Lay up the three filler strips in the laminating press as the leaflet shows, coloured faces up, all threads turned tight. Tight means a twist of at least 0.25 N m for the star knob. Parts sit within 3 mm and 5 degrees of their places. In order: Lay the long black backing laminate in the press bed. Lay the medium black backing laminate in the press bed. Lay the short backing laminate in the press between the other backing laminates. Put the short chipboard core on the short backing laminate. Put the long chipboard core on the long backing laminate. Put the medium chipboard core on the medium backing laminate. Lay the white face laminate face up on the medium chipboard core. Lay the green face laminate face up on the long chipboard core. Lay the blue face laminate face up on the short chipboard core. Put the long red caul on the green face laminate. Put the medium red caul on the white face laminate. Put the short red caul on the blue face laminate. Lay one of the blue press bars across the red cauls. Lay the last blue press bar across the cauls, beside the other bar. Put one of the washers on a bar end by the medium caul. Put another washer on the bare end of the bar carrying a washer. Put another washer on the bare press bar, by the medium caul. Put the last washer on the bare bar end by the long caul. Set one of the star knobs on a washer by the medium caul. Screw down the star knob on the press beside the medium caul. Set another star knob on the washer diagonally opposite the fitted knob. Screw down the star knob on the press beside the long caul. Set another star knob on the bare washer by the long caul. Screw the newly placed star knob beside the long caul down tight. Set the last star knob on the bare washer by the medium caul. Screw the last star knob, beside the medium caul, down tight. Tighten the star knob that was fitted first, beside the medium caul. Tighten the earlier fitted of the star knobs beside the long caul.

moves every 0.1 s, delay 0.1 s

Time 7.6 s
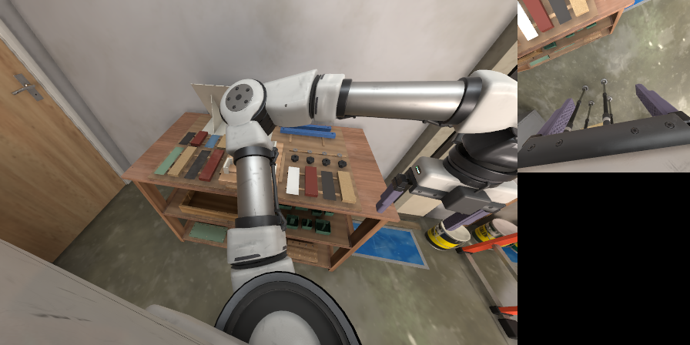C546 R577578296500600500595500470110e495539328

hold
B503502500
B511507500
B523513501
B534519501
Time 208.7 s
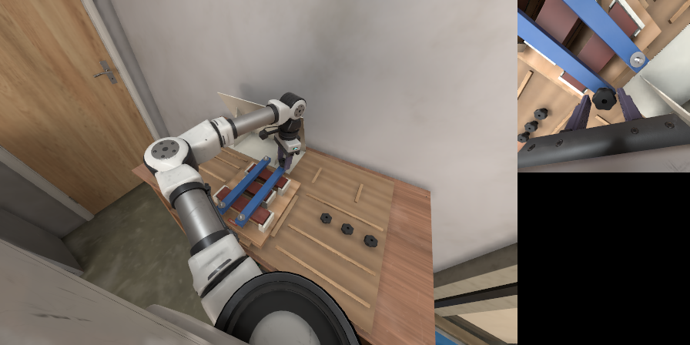C546 R522617375499600500446500584048e453563318

R500500500500480500500
hold
hold
R500500500500501500480
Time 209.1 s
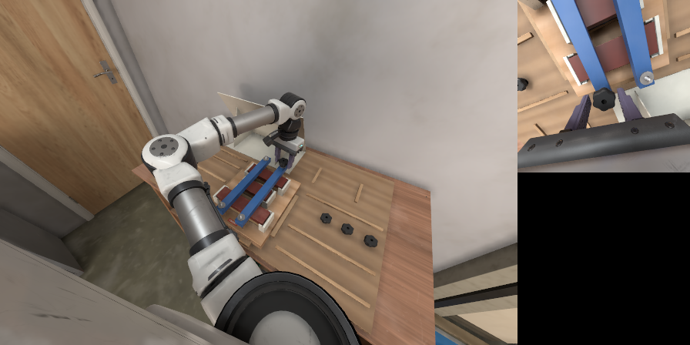C546 R522617375499600500425500566048e453562318

hold
hold
hold
hold
hold
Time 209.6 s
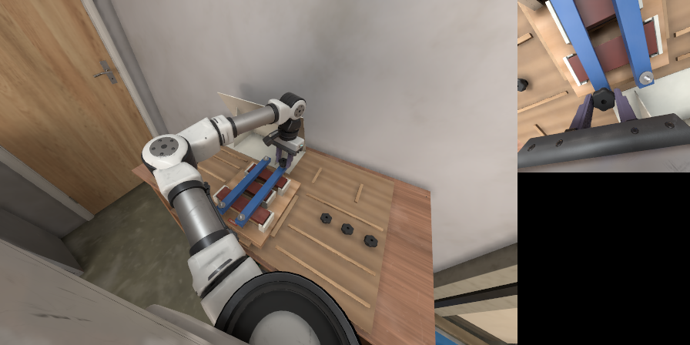C546 R522617375499600500425500566037e453562318

R500500500500512500500
R500500500500532499500
R500500500500547499500
R501500500500551500500
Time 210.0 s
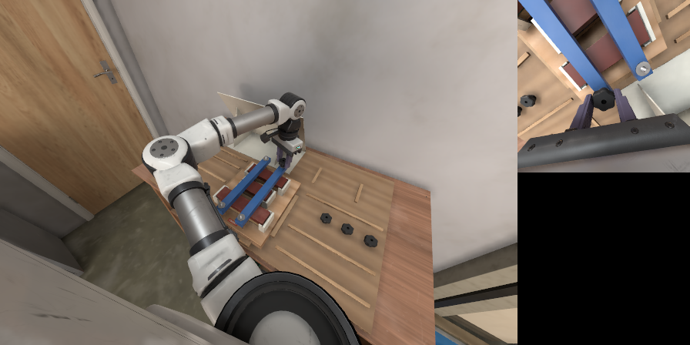C546 R522617375499600500459500591037e453563318

R501500500500552500500
R501500499499552500500e499511501
R500500499499552500500
R500500499499552500500
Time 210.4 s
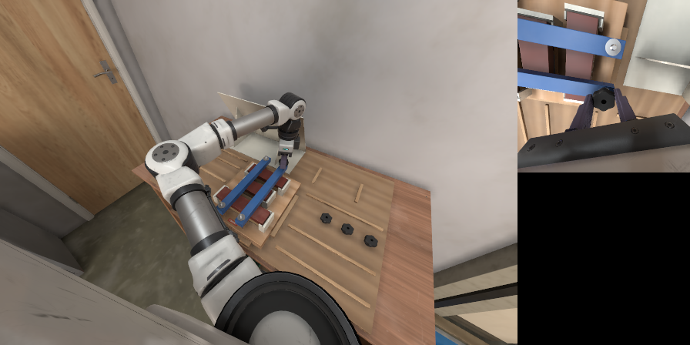C546 R522617375500600500535500594037e453567319

R500500499499552500500
R500500499499552500500
R500500499499552500500
R500500499499552500500
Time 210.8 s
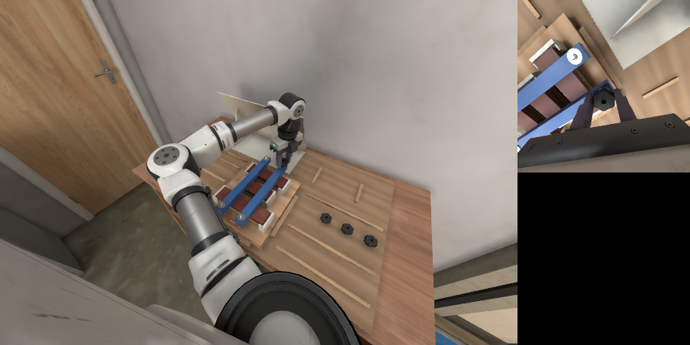C546 R522617375500600501591500542037e452569319

R500500499499552501500
R500500499499552501500
R500500499499552501500
R500500499500552501500
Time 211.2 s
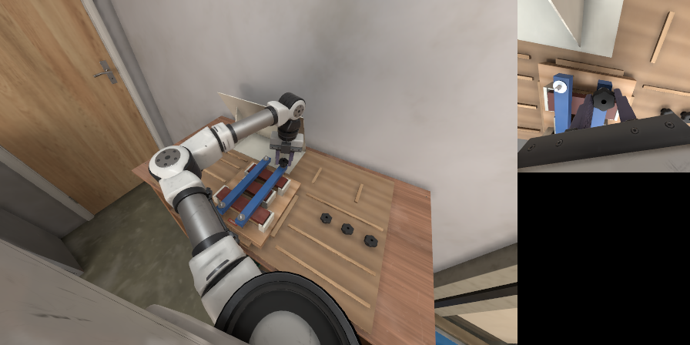C546 R522617375500600500594500465037e453570319

R500500499500540501500
R499500499500519501500
R499500499500505501500
hold
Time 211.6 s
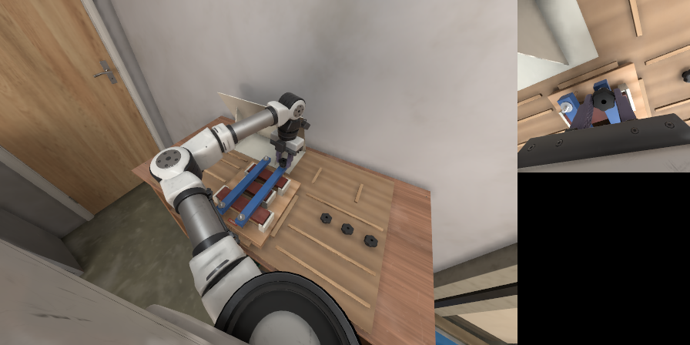C546 R522617375500600500575500434037e453571319

hold
R500500499500500501511
hold
hold
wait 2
